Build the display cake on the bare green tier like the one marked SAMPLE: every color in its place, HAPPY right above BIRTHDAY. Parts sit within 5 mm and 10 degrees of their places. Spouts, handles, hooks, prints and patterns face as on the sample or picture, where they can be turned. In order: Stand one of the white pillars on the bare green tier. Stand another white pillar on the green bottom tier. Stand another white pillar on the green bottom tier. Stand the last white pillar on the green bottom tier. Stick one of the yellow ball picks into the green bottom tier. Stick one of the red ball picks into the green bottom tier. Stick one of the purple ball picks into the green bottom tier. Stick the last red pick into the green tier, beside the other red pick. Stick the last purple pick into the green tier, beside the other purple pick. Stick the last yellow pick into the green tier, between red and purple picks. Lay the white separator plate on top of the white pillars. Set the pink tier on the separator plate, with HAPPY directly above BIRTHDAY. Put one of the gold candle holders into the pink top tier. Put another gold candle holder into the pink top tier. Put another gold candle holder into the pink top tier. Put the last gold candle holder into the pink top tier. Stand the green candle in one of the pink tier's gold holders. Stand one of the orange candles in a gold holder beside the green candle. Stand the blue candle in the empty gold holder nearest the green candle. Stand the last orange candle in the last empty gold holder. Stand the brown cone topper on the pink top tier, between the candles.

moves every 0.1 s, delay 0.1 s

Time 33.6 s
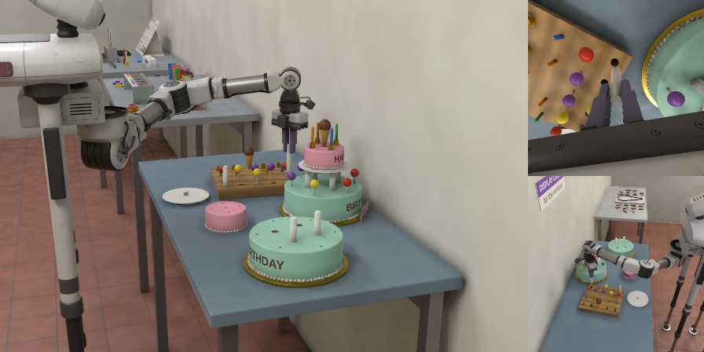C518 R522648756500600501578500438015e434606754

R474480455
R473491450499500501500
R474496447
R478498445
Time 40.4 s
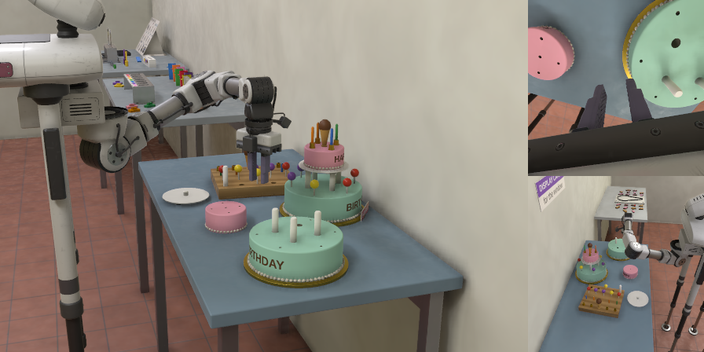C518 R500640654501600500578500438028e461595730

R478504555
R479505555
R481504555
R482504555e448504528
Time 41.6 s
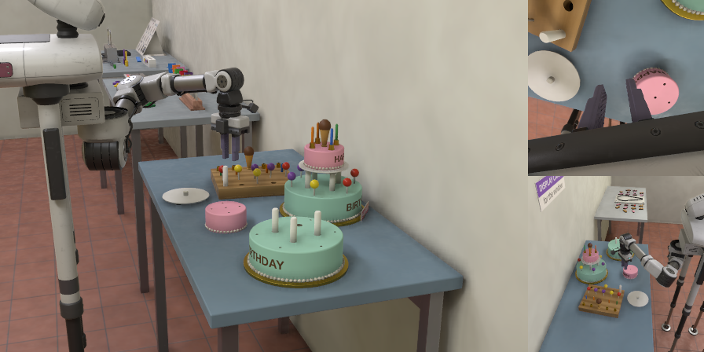C518 R478645720500600500578500438028e402603761

R489508556e466501499
R490517553e474513501
R492528546
R495536530
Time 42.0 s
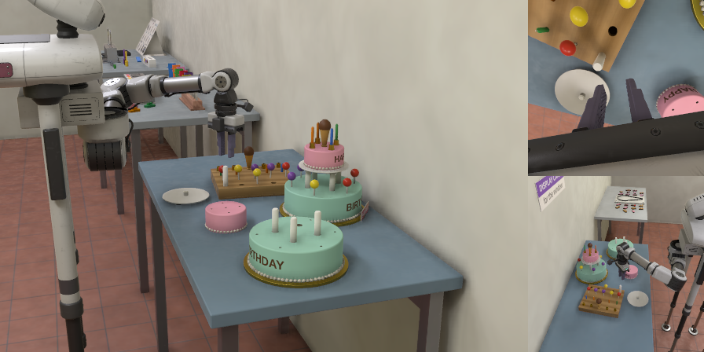C518 R474650742500600500578500438028e388605761

R497539513
R499533503
R500523500
R500511500
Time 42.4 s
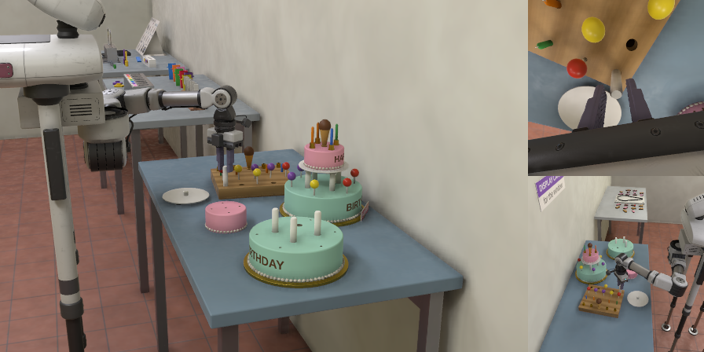C518 R472664748500600500578500438028e384613762

hold
hold
R501500500500500500481
hold
hold
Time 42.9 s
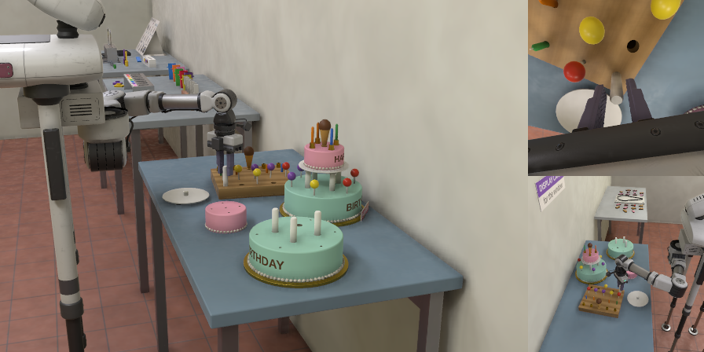C518 R473666748500600500578500438028e384615762

hold
hold
hold
hold
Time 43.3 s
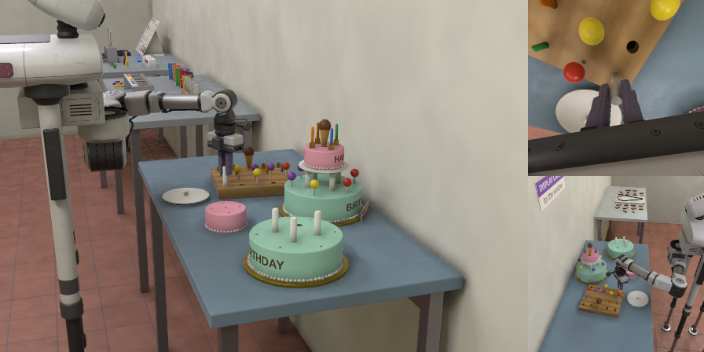C518 R473666748500600500578500438015e385615762

R500493500
R500483500
R500469499
R500458499
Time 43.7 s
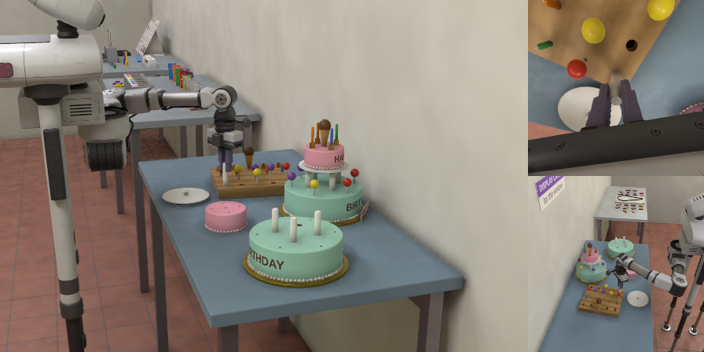C518 R473661748500600500578500438015e385613762

R504454490
R511457477
R518468463
R522480453
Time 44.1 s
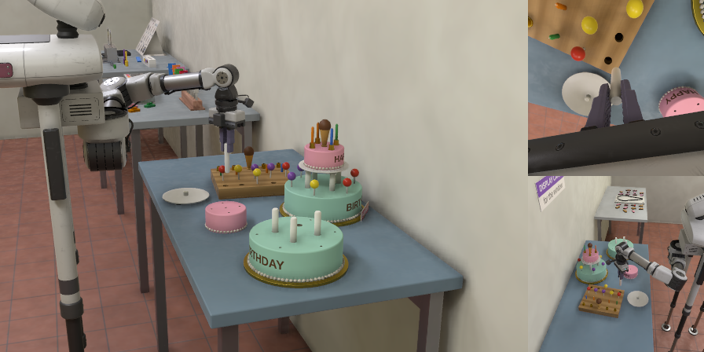C518 R475644742500600500578500438015e388604761

R524491448
R525496447
R525498447
R525498447e543485489
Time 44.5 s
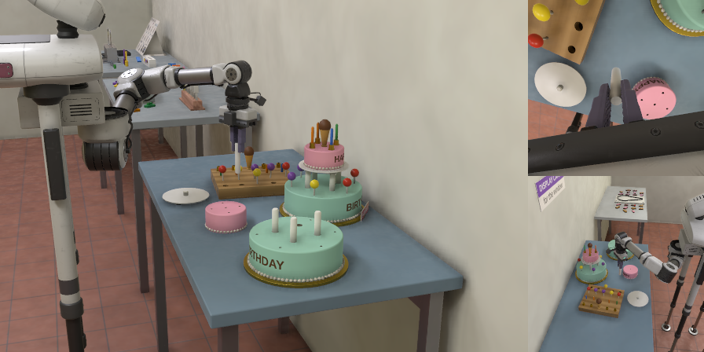C518 R485640722500600501578501438015e403598759

R525498447
R525498447
R525498447
R525498447e550499481
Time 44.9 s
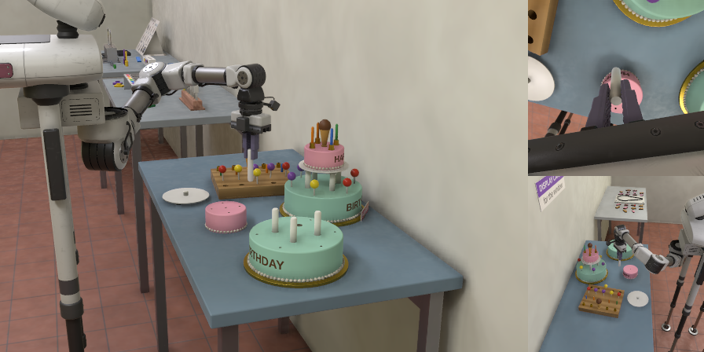C518 R496639701500600500578500438015e421592754

R525498447e552506479
R525498447e550504475
R525498448
R525498447
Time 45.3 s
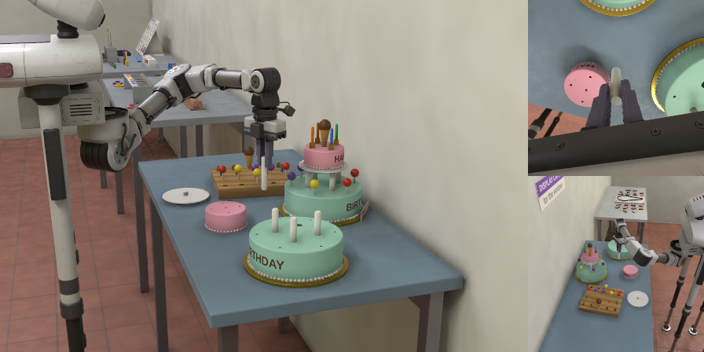C518 R506639680500600500578500438015e442592745

R525498447
R525498447
R525498447
R524499447
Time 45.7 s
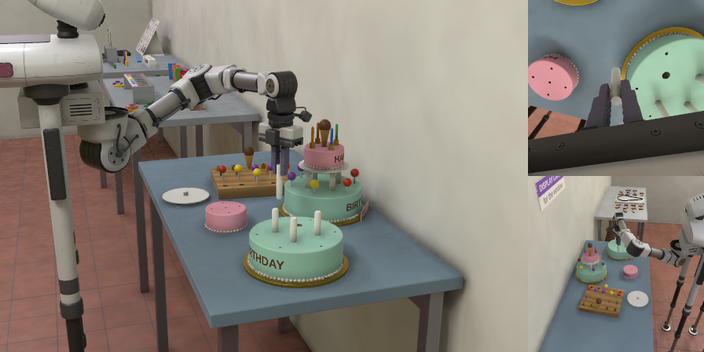C518 R516638659500600500578500438015e459590730

R523502450
R521506456
R516510467
R510513479
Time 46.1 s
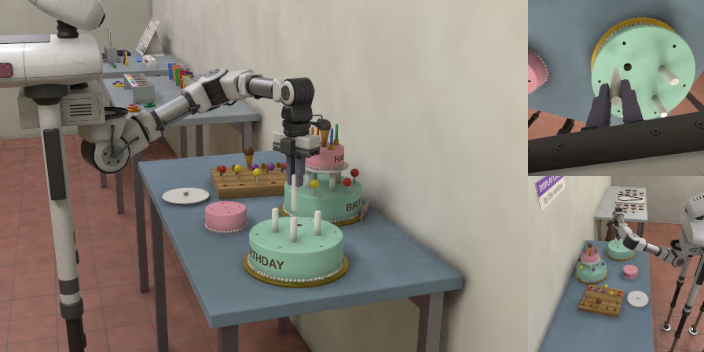C518 R525639640500600500578500438015e471591713

R504511490
hold
R500501500
hold
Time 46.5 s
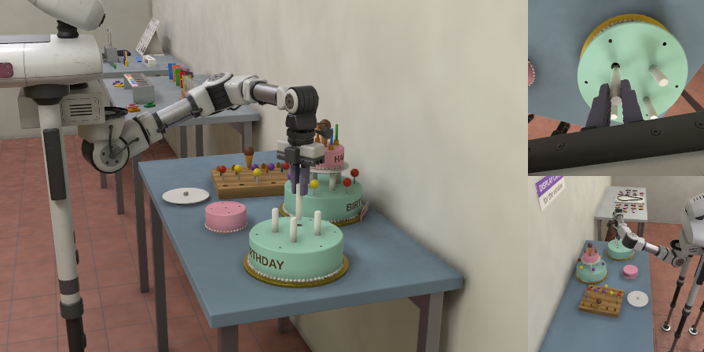C518 R527642636500600500578500438015e474593708

hold
R500504501
R500508501
R500510501
R500508500
